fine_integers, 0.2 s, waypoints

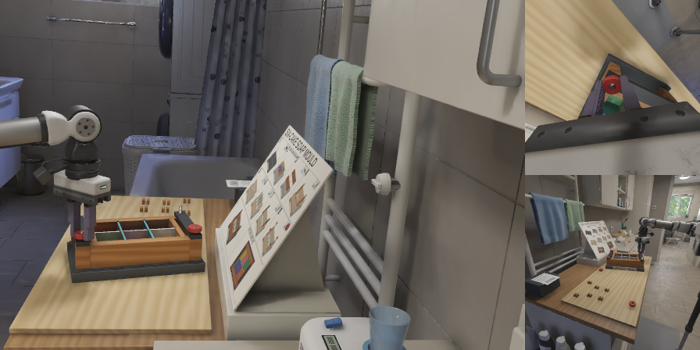R 570 -258 114, 0 0 -100, -81 59 0, 27. Camera 760 -1424 552, 14 96 -25, 99 -13 7
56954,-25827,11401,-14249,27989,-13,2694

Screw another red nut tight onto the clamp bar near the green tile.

56953,-25834,11301,-6652,30697,-16,36
